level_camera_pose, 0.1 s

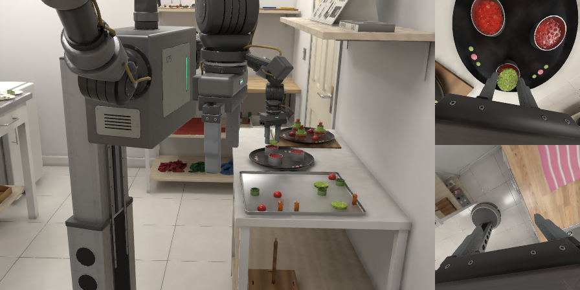R 12 219 657, 0 100 0, -25 0 -97, 110. L 241 571 1862, 0 100 0, -86 0 -52, 41. Base. Camera 1521, 0 30 95, 100 -2 0
R503555414500600500475500403110 L560643716500600500414500448041 B500500500

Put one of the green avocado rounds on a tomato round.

L560645716500600500414500448039
